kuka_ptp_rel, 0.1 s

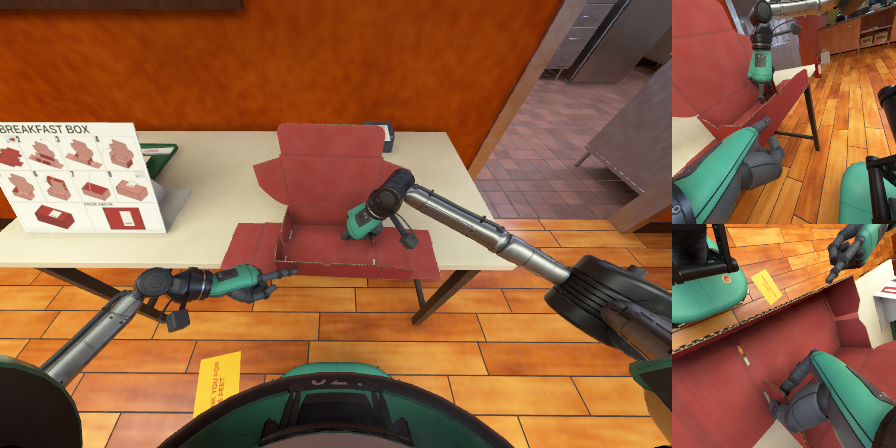R joints 47 34 -61 99 53 -75 -57, 473 -93 834, 39 -34 -86, -18 89 -43, 26, tips 19 31 124, 18 44 123, 0 100 124, -10 43 56, -22 42 51. L joints -24 44 0 122 81 -58 -35, 288 168 817, -19 -34 -92, -65 74 -14, 0, tips 26 -84 88, 22 -145 96, 5 -40 63, -10 -38 58, -21 -38 54. Torso joints 299. Base. Head 0 48. Camera 108 0 1348, 62 0 -79, 0 -100 0

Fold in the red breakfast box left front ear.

R: PTP_REL {A1 0.03, A2 -0.07, A3 0.00, A4 -0.18, A5 0.05, A6 0.03, A7 -0.09}
R: GRIP(11.3)
L: PTP_REL {A1 -3.90, A2 -0.70, A3 3.96, A4 -0.21, A5 2.43, A6 1.53, A7 -6.00}
L: SET_index({index_x 2.8, index_y -0.5, index_z -0.5})
